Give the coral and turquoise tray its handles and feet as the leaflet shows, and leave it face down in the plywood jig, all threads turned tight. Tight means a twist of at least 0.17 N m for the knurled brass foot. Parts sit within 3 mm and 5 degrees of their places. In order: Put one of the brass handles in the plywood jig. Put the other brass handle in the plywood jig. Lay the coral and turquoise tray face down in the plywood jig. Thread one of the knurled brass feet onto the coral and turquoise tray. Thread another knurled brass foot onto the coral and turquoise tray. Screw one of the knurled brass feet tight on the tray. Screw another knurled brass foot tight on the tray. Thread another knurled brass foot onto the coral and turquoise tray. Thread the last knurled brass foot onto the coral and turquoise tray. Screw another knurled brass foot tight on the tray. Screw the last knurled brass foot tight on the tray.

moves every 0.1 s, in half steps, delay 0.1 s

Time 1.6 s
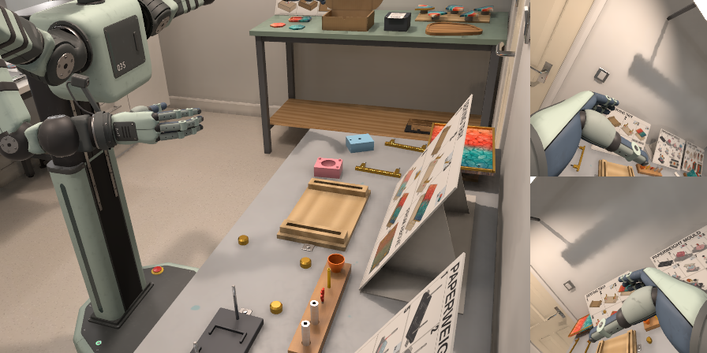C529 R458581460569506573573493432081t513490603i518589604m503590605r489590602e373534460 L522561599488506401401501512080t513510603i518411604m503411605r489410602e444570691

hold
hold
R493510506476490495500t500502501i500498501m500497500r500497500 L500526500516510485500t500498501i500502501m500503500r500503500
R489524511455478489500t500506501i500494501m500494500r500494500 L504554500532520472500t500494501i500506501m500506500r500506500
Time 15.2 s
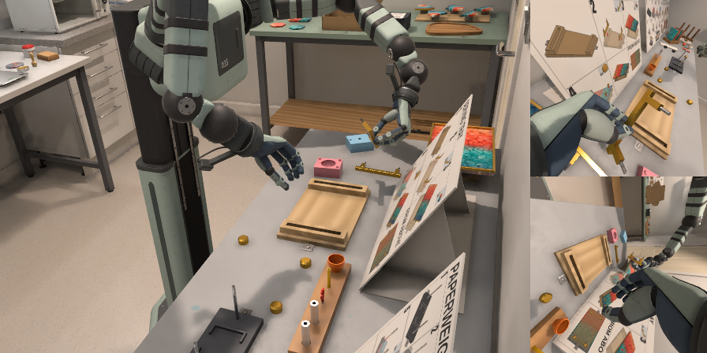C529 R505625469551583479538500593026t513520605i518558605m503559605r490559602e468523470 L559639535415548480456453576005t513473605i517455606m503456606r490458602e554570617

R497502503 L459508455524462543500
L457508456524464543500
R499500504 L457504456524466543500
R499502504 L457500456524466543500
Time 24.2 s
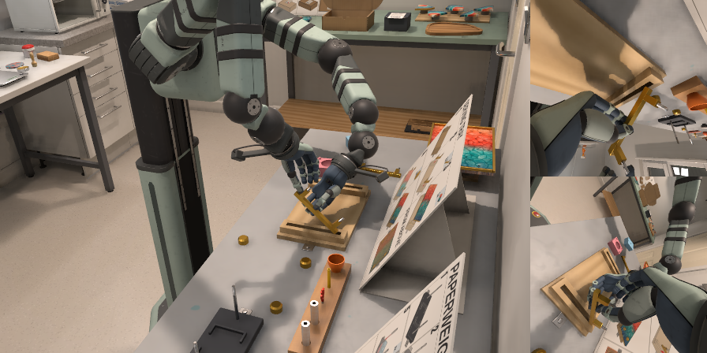C529 R512638487524597490538500592026t513520605i518558605m503559605r490559602e486528480 L519655486448499415544414475004t514472605i516454606m504456606r490459602e539599581

hold
hold
L499498504500496494500t499482494r500499501
L499498504500492489500
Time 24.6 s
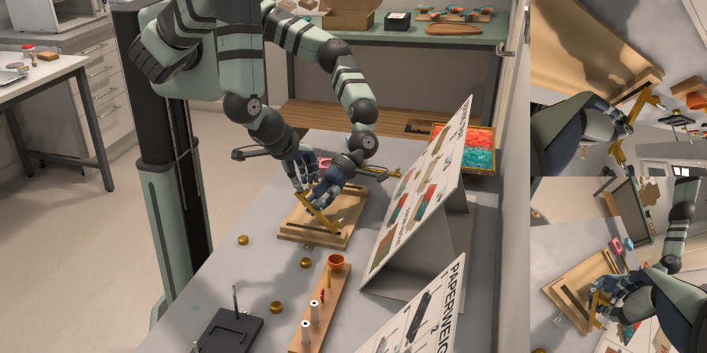C529 R512638487524597490538500592026t513520605i518558605m503559605r490559602e486528480 L519655486448499414543413475004t514472605i516454606m504456606r490460601e540599582

L499498504498494493500
L499498504499496497500r500501500
hold
hold
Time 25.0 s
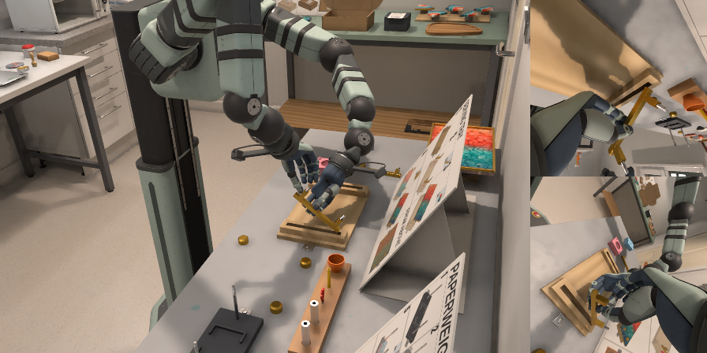C529 R512638487524597490538500592026t513520605i518558605m503559605r490559602e486528480 L519655486452501412540411477004t513472605i516454606m504456606r490459602e541599584

hold
L497500501
L496502500502498501500
L495504502
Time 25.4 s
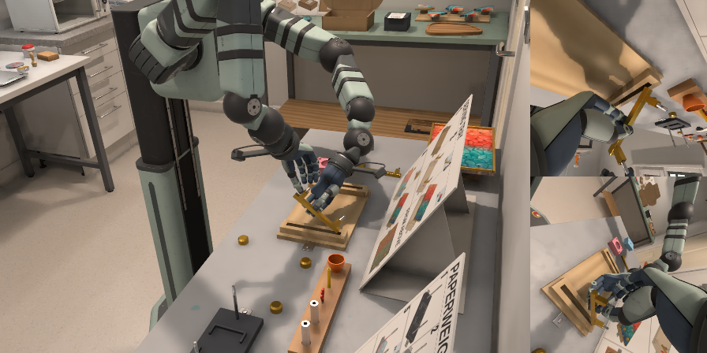C529 R512638487524597490538500592026t513520605i518558605m503559605r490559602e486528480 L519655486453502412540412477004t513472605i516454606m504456606r489459602e540600584

L497504503
L499502504
L500500506t499482493
hold
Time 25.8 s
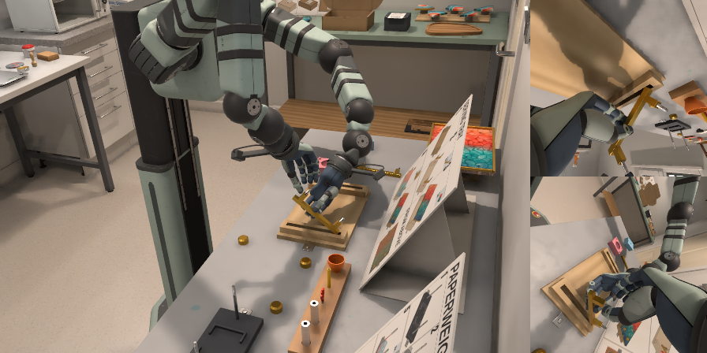C529 R512638487524597490538500592026t513520605i518558605m503559605r490559602e486528480 L519656486453502412541412476004t513472605i516454606m504456606r489459602e540600584

L500498506
L500502504
L499506502
L500510500
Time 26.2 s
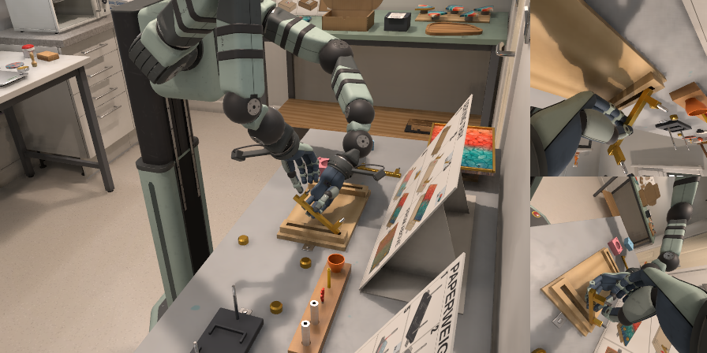C529 R512638487524597490538500592026t513520605i518558605m503559605r490559602e486528480 L519657486453502412541412476004t513472605i516454606m504456606r489459602e540601584

L503510499
L502508501
Lt498482494
L499500502
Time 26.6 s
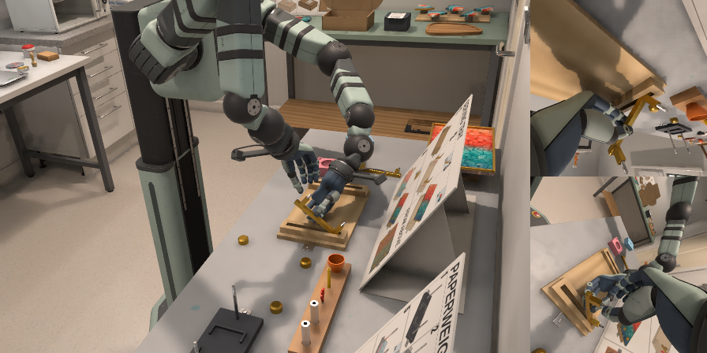C529 R512638487524597490538500592026t513520605i518558605m503559605r490559602e486528480 L519659486453502412541412476004t513472605i516454606m504456606r489459602e539601582

hold
hold
R502514501
R504528500
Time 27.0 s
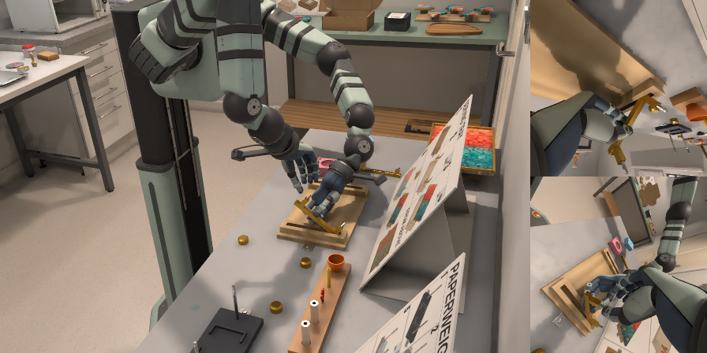C529 R513639487524597490538500592026t513520605i518558605m503559605r490559602e487530480 L519660486453502412541412476005t512472605i516454606m504456606r489459602e539601582

R507530498
R507526498
R504522501
R501516503
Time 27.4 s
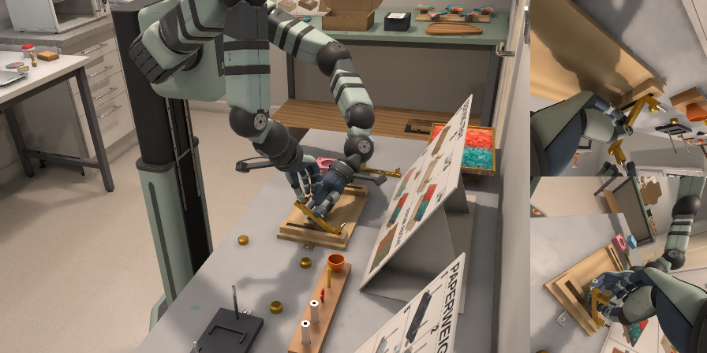C529 R514646486524597490538500592026t513520605i518558605m503559605r490559602e489535477 L519660485453502412541412476005t512472605i516454606m504456606r489459602e539601582

R499508502
R499502502
hold
R499498502
Rt500503500i500499500m500498500r500498500
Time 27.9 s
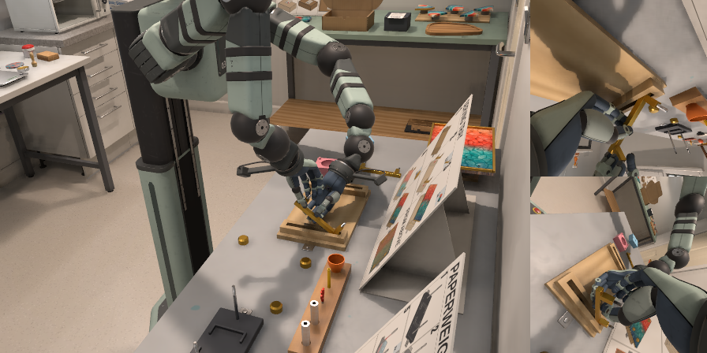C529 R514647486524597490538500592026t513520605i518558605m503559605r490559602e490537477 L519660485453502412541412476005t512472605i516454606m504456606r489459602e539601582

Rt500506500i500496500m500495500r500495500
Rm500495500r500495500
Rt500505500i500496500m500495500r500495500
Rt500505500i500496500m500495500r500495500
Rt500505500i500496500m500495500r500495500
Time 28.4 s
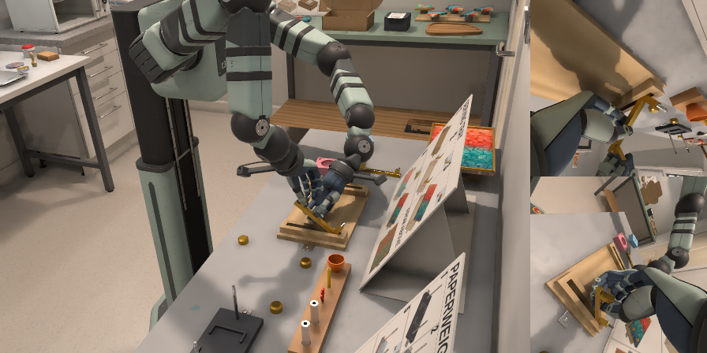C529 R514647486524597490539500592015t513526605i518554605m503553605r490554602e490537477 L519660485453502412541412476005t512472605i516454606m504456606r489459602e539601582

Rt500505500i500495500m500495500r500495500
Rt500502500i500495500m500494500r500495500
Rt500500499i500495500m500494500r500494500
Ri500500499m500494500r500494500 Lt497482493
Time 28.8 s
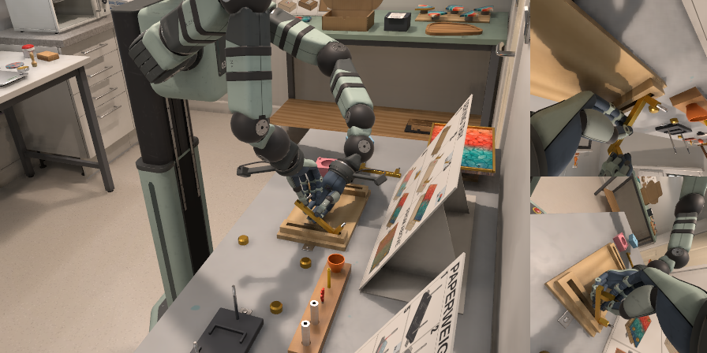C529 R514647486524597490539500592006t513529605i518549606m503547606r490548602e490537477 L519660486453502412541412476004t512472605i516454606m504456606r489459602e539601582

Rt500507498i500498499m500499499
Rt501514496i500496498
Rt501518494i499491497m500500498
Rm500497498
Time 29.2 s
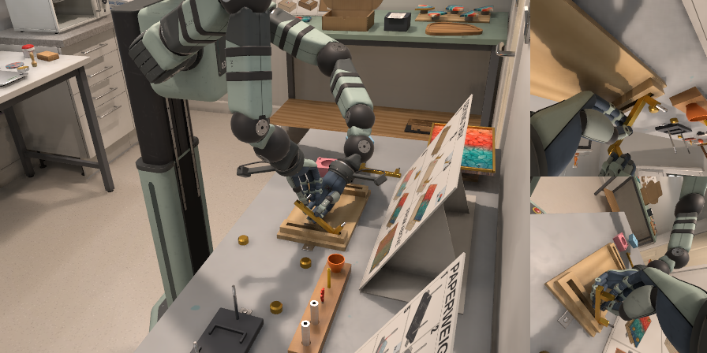C529 R514647486524597490539500592003t513532604i518550605m503545605r490543602e490537477 L519660486453502412541412476004t512472605i516454606m504455606r489459602e539601582

Ri499489496
Rt502513495i500488496
Rm500499499 L499498504
hold
hold
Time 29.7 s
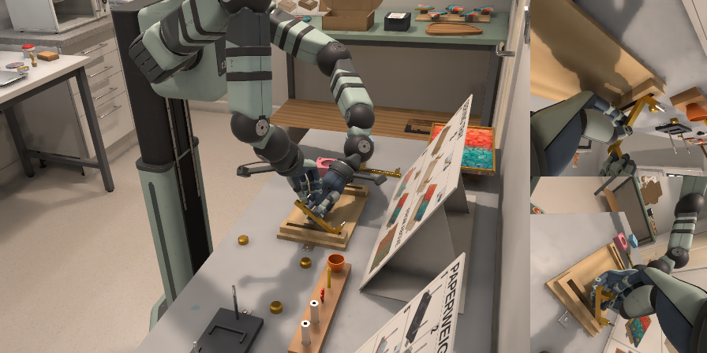C529 R514647486524597490539500592001t513533604i519550606m503543604r490543602e490537477 L519660486453502412541412476004t512472605i516454606m504455606r489459602e539601582

Lt498487496i500511496m500505498
Lt499496499i500504499m500502499
Lt500501500i500499500m500499500r500499500
hold
Lt500501500i500499500r500499500
Lm500499500r500498500
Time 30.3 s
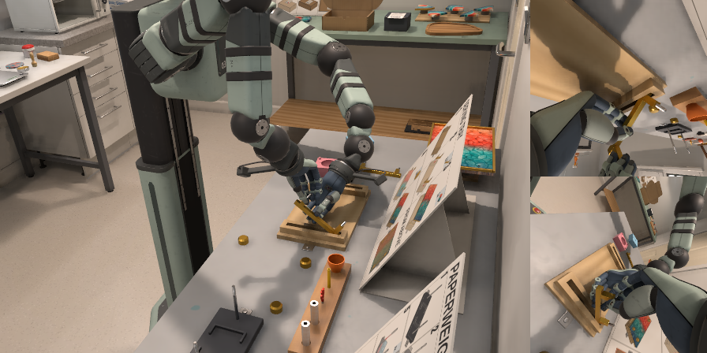C529 R514647486524597490539500592001t513533604i519550606m503543604r490543602e490537477 L519660486453502412541412476009t512474605i516452607m504454606r489458602e539601582

Lt500503499i500497499m500497499r500496500
Lt500506499i500492498m500491499r500491500
Lt500508499i501488499m500489499r500486500
Lt501505500i501492500r500489500
Lt501501500m500496500r500492500
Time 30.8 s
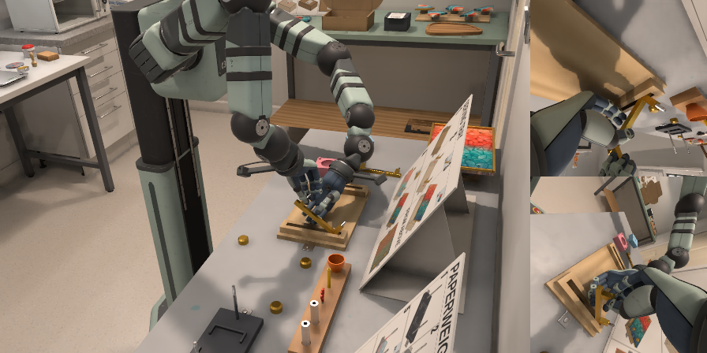C529 R514647486524597490539500592001t513533604i519550606m503543604r490543602e490537477 L519659486453502412541412477023t512480604i516445605m503445605r489447602e539601582

Li501498500r500497500
Ri498487495m500499500 L500500504t500498500i501498500
L504500512i501497500
L510498523i501496501
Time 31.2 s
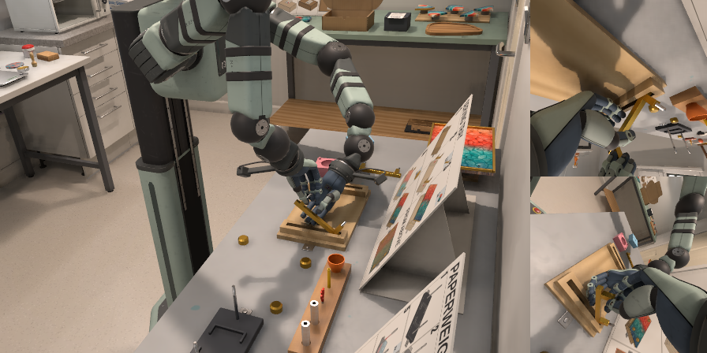C529 R514647486524597490539500592001t513533604i518550606m503543604r490543602e490537477 L520659486453502412541412476024t513480604i517444605m503442605r489442602e539601583

L513486535
R499500504 L509470538i500499500
R489508507497500492500 L502444539i500501500
R479518511493500485500 L494420538
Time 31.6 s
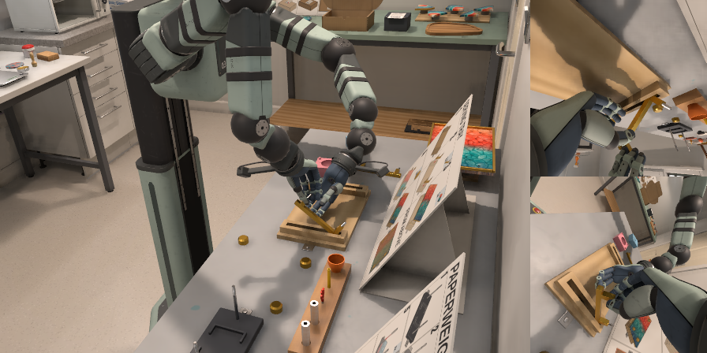C529 R514647486525596490538500592001t513533604i517550606m503543604r490543602e489538476 L522655493453502412541412476025t512479604i518441606m503442605r489442602e545599592

R474528514493500480500 L490410537i500501500e526474550
R474532514491500478500 L489416534499502502500e520474544
R477534510490500477500 L492448521
R479536509491500479500 L497482507
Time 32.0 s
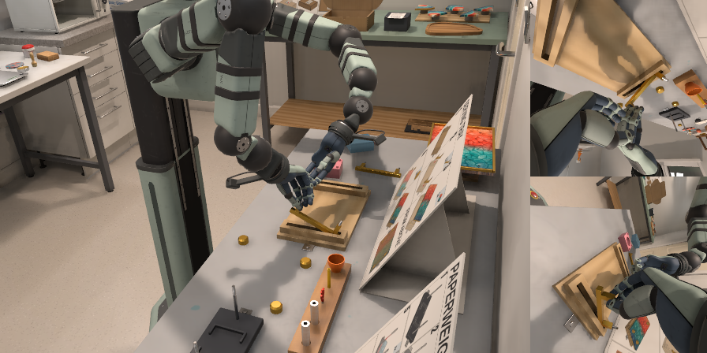C529 R509654488539591484539499592001t513533604i517550606m503543604r490543602e488547467 L520637500453502412541412477024t512479604i518442606m503442605r489442602e549593602

R484534509492498482500
R487528506491498484500t502512496
R492522505494500487500
R493516506495500490500
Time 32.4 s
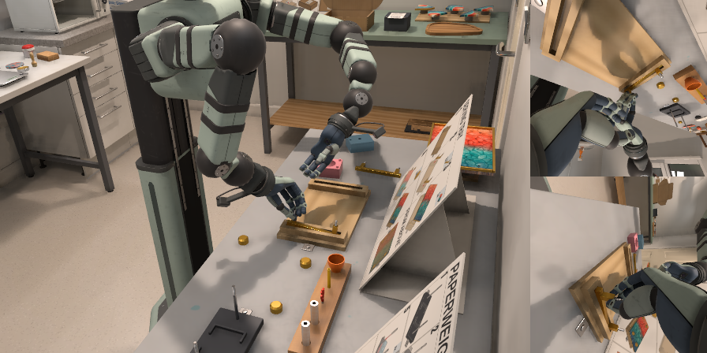C529 R507661489551584479538500592001t513533604i517550606m503543604r490543602e484560460 L520637500453502412541412476024t512479604i518442606m503442605r489442602e549593602

R496512505497500492500
R497508503
R499502504499500497500
R499502504
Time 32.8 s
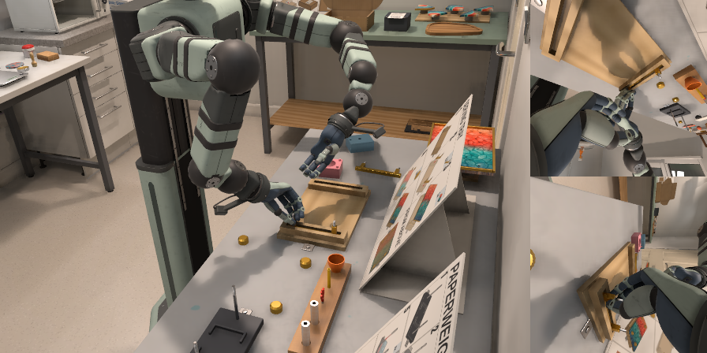C529 R506663489555581477539500592001t512532604i517549605m503542604r490543602e483564458 L520637500453501412541412476024t512479604i518442606m503442605r489442602e549593602

hold
hold
Rt501507498i500494498 L504498506490508486500t500501500i500499500m500499500r500499500
Rt501500500i500499500 L508496507480518473500
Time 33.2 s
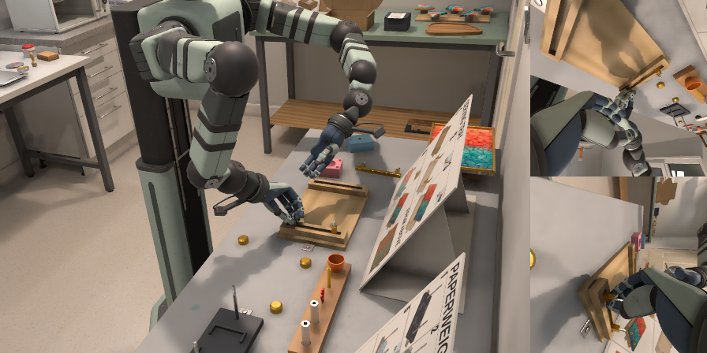C529 R506663489555580477539500592001t512532604i517549605m503542604r490543602e483564458 L520637500452501412540411477024t512479604i518442606m503442605r489442602e550592602

Rt500499500i500501500m500501500r500501500 L510494508478522468500
R497498503 L510494508478522468500
R492486505t500500499i500501500m500502501r500502500 L509494510478522468500
R486470508t500499500i500501500m500503501r500502500 L509494510478522468500
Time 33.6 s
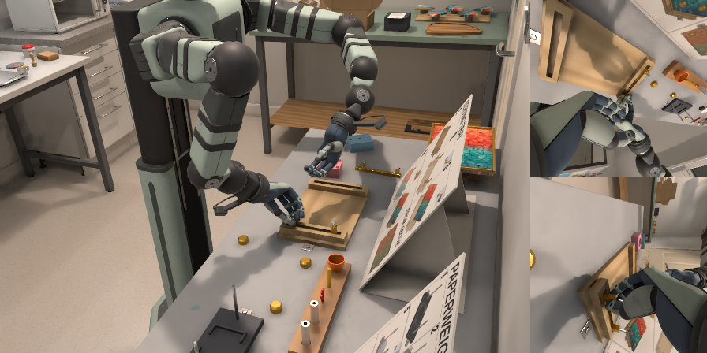C529 R506663489555580477539500592004t512530605i517551606m503543603r490543602e482563458 L522636502438501421514402488026t512480604i518441606m503441605r489441602e551587602

R484446509t500495499i500505499m500506500r500506500 L509492510478522468500
R484426509501500503500t500492500i500508499m500511500r500508500e494426517 L509494510478524468500
R487412506503502508500t500489500i500510500m500513501r500511500e499396536 L510494508478524468500
R495408502507506515500i500506500m500511501e506380564 L510494508479524471500
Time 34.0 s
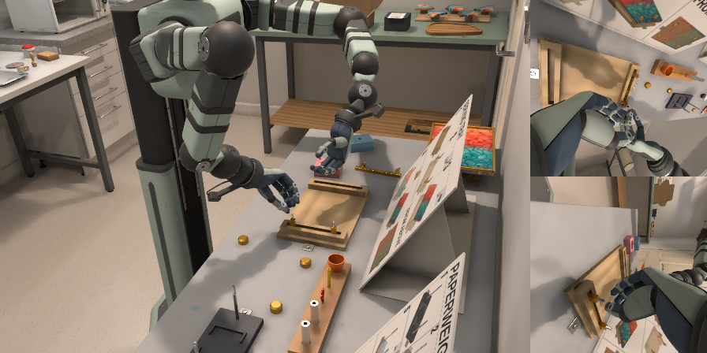C529 R503650491554581478539500592016t512525604i517556605m503551604r490550602e481547462 L524635504426505433489401504026t512480604i518441606m503441605r489441602e552582603

R508438495514512531500r500509500e528396590 L509492510479524471500
R520476486521518546500t501498500i501500500 L511492511478524468500
R527494480521524553500 L512494509480524469500
R527498480519530552500 L509492505480524469500
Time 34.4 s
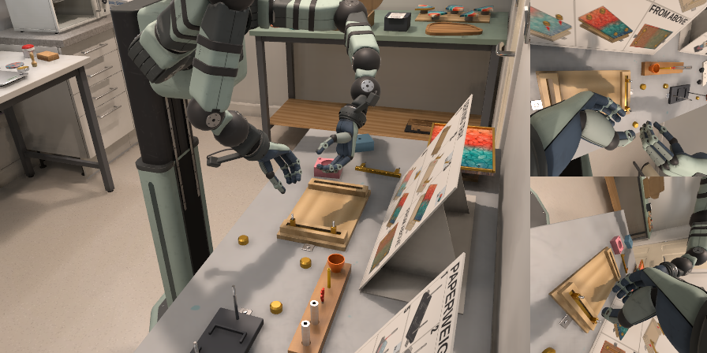C529 R504640489528595484548501588029t512518604i518561605m503560605r490560602e488530481 L526634506417515447469408524026t512480604i518441606m503441605r489441602e552577603

R524498481514534552500 L506492507480524467500
R523498483509536550500 L505492508482524468500
R523498485505540549500 L507490509482524470500e499482502
R521500484501542549500 L507492509482526470500e502486501
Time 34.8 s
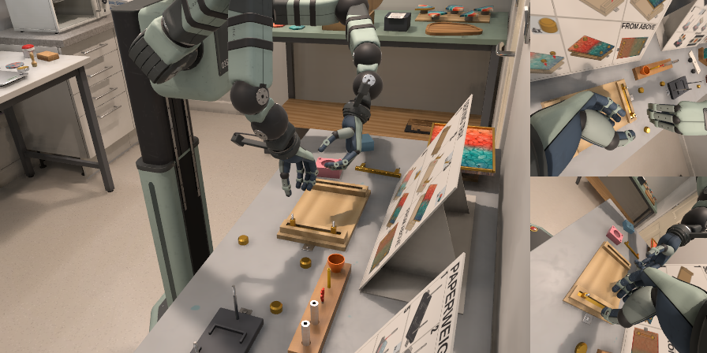C529 R509640484486599491566516574029t513518604i518561605m503560605r490560602e493528492 L528633507413529460454422543026t512480604i518441606m503441605r489441602e553572603

R521502484496544545500 L508492507482526468500e502484501
R521502484491546541500 L506492507484526468500
R519502484488548538500 L505490508484526468500
R519500484484550537500 L505490508484526468500
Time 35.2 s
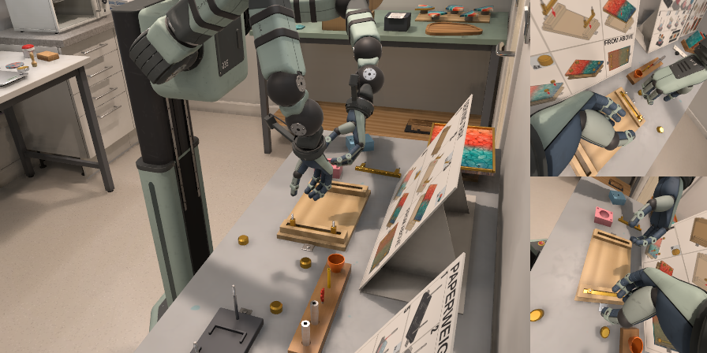C529 R513640481452588497576543548029t513518604i518561605m503560605r490560602e497531497 L530632509415546473448441562026t512480604i518441606m503441605r489441602e553567604

R519500484484550532500 L507492509485526466500
R516502485480552529500 L505490508485526466500
R515502484477552526500 L505492508487526467500
R515500484474552522500 L505490508487526467500
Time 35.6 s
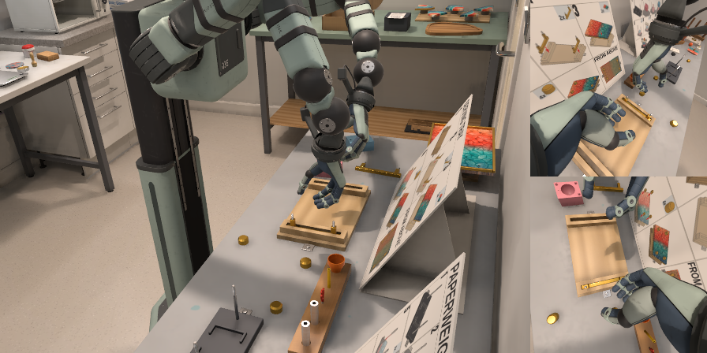C529 R516640478435575508575564516029t513518604i518561605m503560605r490560602e499533499 L532631511423561482449459576026t512480604i518441606m503441605r489441602e552563604

R515500484473554520500 L505490510487526467500
R512500485471554519500 L505492510487526467500
R512500485471552515500 L505492510487526465500
R512498485469552510500 L505490510487526465500
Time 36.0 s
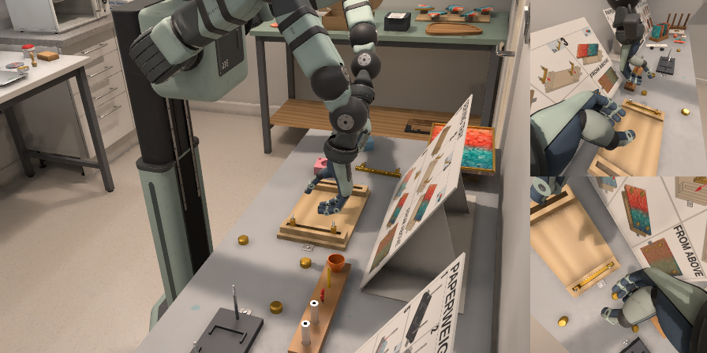C529 R519640474429567523559574468029t513518604i518561605m503560605r490560602e502536503 L534629513440580490460481590026t512480604i518441606m503441605r489441602e551556605

R509498486467554507500 L505492510489526466500
R509498486468554505500 L505492510490526464500e497484503
R509498486466554504500 L505492510490524464500
R509498486467552502500 L505492510492524465500
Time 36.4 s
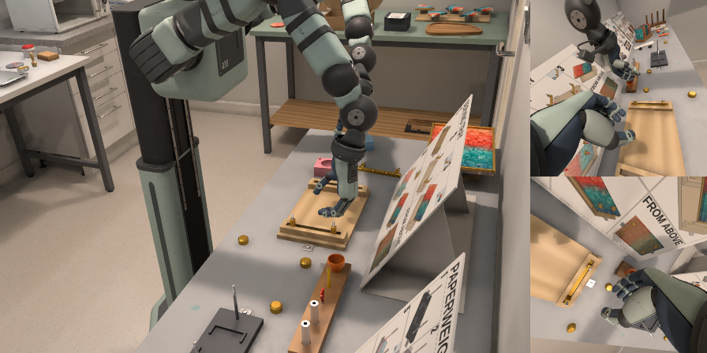C529 R522640471438570535534564431029t513518604i518561605m503560605r490560602e504538505 L536628515462592492476498597026t512480604i518441606m503441605r489441602e550551606

R509498488467552498500 L504492512492524465500
R507498488465552495500 L502492511493524463500
R507496488466552494500 L504494512493524463500
R508496490466552494500 L505494510494524464500
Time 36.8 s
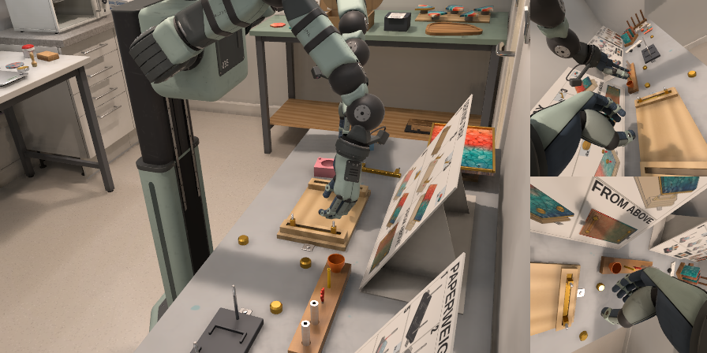C529 R525640468454580537503543410029t513518604i518561605m503560605r490560602e504539507 L539627517488599492495508600026t512480604i518441606m503441605r489441602e548546607

R508498490465552491500 L505494510495522462500
R508498490466550489500 L504494512495522462500
R506496489466550489500 L504494512495522462500
R507498492466552487500 L504494512496520460500e495488502
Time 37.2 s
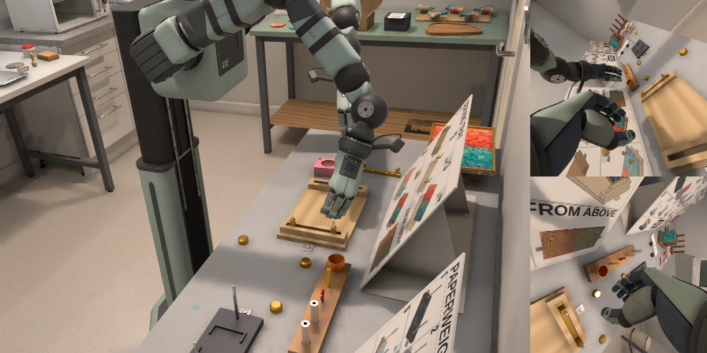C529 R528640465474592530468521408029t513518604i518561605m503560605r490560602e505541509 L541626520514598488515510598026t512480604i518441606m503441605r489441602e546541607

R507498492465550485500 L504496512498520461500e496490500
R507498492466550483500 L504496512498520461500e496490500
R507498492466550483500 L504494512498520461500
R505500493470546484500 L504496512499518463500
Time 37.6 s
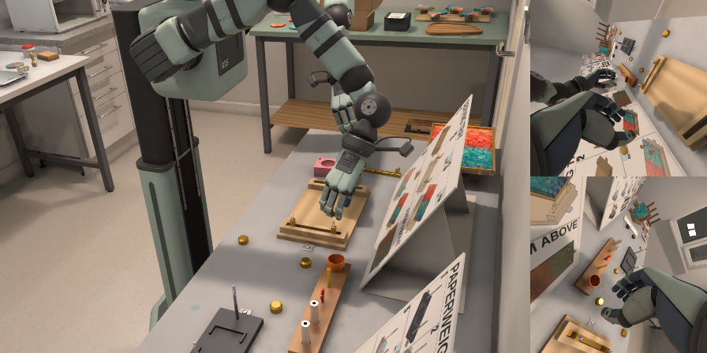C529 R531640463493599511436504424029t513518604i518561605m503560605r490560602e507543509 L543625522541589482532505595026t512480604i518441606m503441605r489441602e545538608

R503500497480528490500 L502498507498510476500
R501500498493510497500
R498498499
hold
